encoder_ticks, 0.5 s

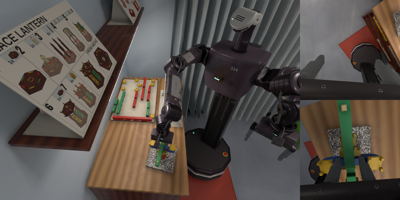R joints 101 -1 -123 47 -73 30 -69, 611 -71 986, 1 0 -100, 48 -88 0, 36. L joints 157 37 -147 95 -83 47 124, 458 305 1234, 0 1 -100, 0 -100 -1, 110. Torso joints 771. Base. Camera 981 235 1806, -50 -52 -69, -70 71 -3
3193,2034,653,2578,1220,2387,1257,36,3839,2471,371,3125,1103,2586,3456,110,771,0,0,2048

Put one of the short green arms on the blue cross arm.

3253,2151,689,2726,1198,2351,1256,36,3839,2469,372,3126,1103,2587,3458,110,771,0,0,2048
